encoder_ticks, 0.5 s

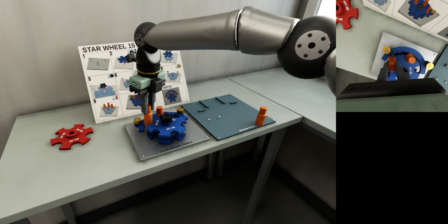R joints 4 60 19 40 -17 76 5, 766 35 103, 9 1 -100, 6 -100 0, 21. Torso joints 507. Base. Camera 336 399 422, 58 -63 -51, -73 -68 0
2088,2735,2260,2506,1859,2914,2107,21,507,0,0,2048

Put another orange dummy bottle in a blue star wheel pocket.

2092,2746,2255,2544,1858,2866,2112,0,507,0,0,2048
